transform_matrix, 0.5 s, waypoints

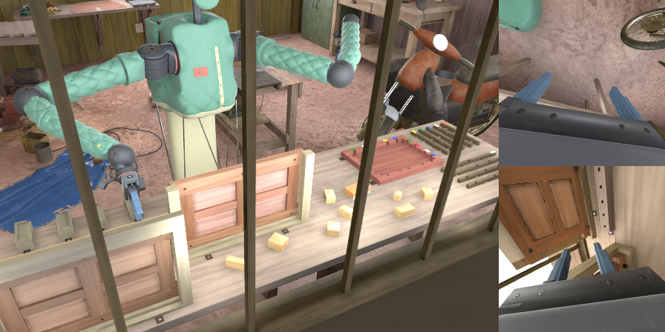R 816 -581 192, 82 -7 -57, -56 5 -83, 44. L 247 765 284, 0 0 -100, 0 100 0, 110. Base. Camera 1906 -812 1038, -73 43 -54, 51 86 0
right matrix: -0.085 -0.563 0.822 0.816 -0.996 0.049 -0.070 -0.581 -0.001 -0.825 -0.565 0.192; gripper: 0.044
left matrix: -1.000 0.000 -0.002 0.247 0.000 1.000 0.000 0.765 0.002 0.000 -1.000 0.284; gripper: 0.110
base: 0.000 0.000 0.000

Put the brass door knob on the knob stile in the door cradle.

right matrix: -0.085 -0.919 0.386 0.864 -0.996 0.079 -0.032 -0.719 -0.001 -0.387 -0.922 0.121
left matrix: -1.000 0.000 -0.001 0.247 0.000 1.000 0.000 0.766 0.001 0.000 -1.000 0.283
